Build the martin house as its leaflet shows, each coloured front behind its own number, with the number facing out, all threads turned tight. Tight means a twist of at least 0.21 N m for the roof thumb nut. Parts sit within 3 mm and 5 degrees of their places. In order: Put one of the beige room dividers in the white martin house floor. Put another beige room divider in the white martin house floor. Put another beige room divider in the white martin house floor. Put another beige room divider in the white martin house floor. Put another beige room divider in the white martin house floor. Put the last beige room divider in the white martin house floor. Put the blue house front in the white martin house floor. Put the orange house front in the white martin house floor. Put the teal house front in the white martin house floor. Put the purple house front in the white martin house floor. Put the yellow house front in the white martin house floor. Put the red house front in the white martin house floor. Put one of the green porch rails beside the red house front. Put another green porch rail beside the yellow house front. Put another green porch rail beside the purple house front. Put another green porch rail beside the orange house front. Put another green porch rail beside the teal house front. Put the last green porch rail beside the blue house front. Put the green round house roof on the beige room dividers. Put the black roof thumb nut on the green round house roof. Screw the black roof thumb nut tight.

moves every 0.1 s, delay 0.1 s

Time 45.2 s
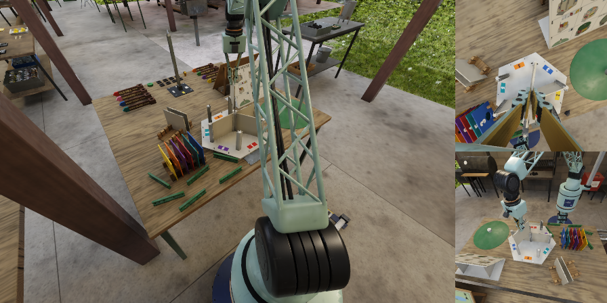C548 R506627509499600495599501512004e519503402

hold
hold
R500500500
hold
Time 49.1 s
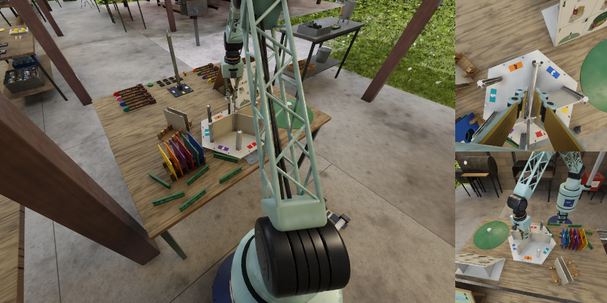C548 R503656507500600501599500516018e516509407

R452491493500488500500
R451496494500486500500
R451498494499485500500
R453500494499485500500
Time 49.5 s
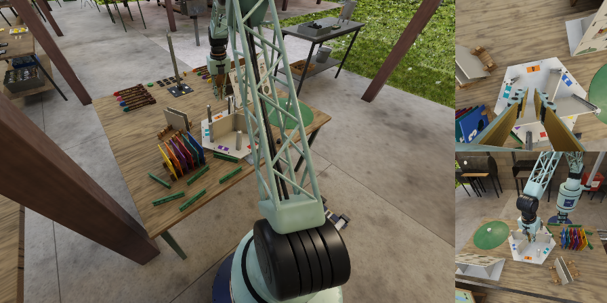C548 R483651505500600501594500534018e505507404

R454501494500485501500
R454502494500484501500
R454503494500484501500
R453505495500484501500
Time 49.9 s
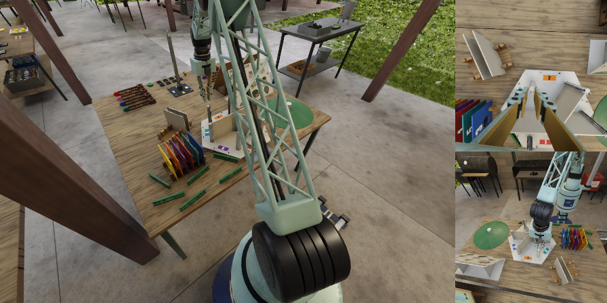C548 R460651501501600500582499558018e490511402

R454505495500485501500
R453506496500485501500
R452507495500485501500
R451509496500486501500
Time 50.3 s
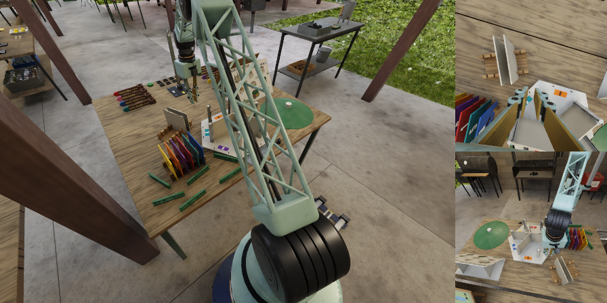C548 R442653499501600500568500573018e481516402

R452512496500487501500
R457512498500490501500
R464512499501493502500
R474511499501496502500
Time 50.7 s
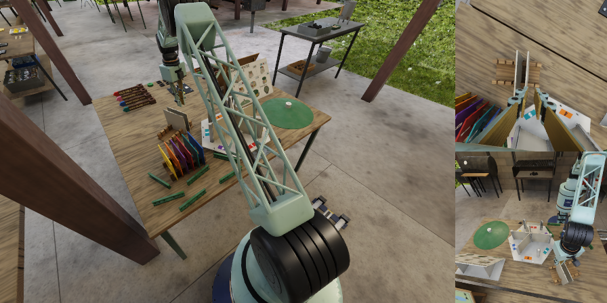C548 R421657498501600499552500585018e468525402

R485508500
R492505501
R497502500500500501500
R499501500
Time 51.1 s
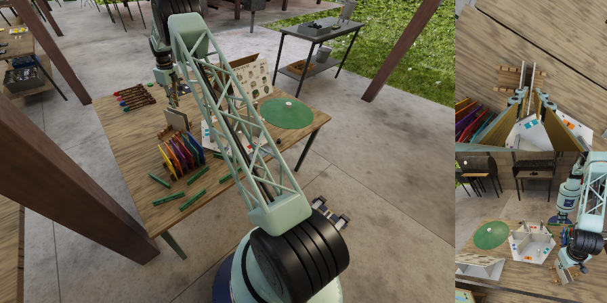C548 R413661498501600500549500587018e464530402

hold
hold
hold
R500507500
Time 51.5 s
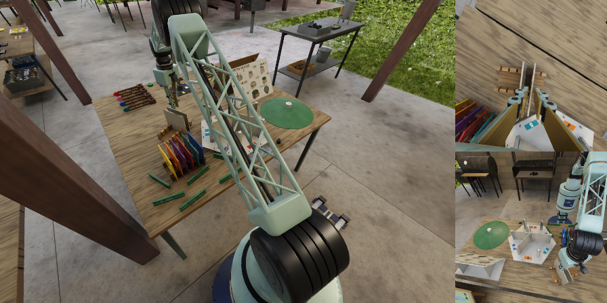C548 R413662498500600500549500587018e464530402

R501517501
R501524501
R500524501
R499518500
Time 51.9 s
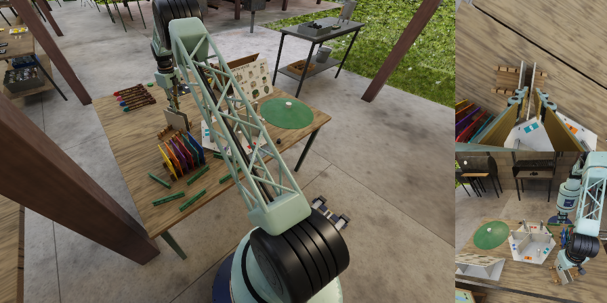C548 R413668498500600499549500587018e463533404

R500512500
R500504500
hold
hold
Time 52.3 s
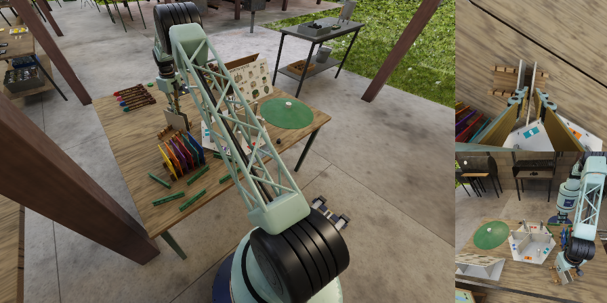C548 R413673498500600500549500587018e462537405

R500499500501500500482
hold
hold
hold
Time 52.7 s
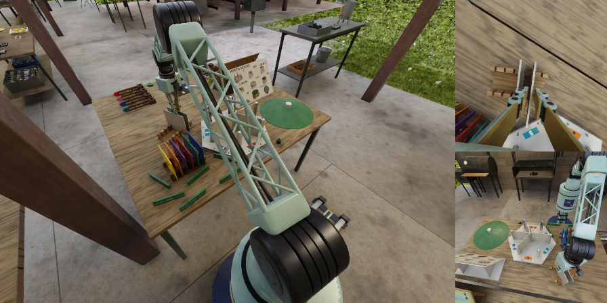C548 R413673498500600501549500587016e462536405

hold
hold
hold
hold
R500492500
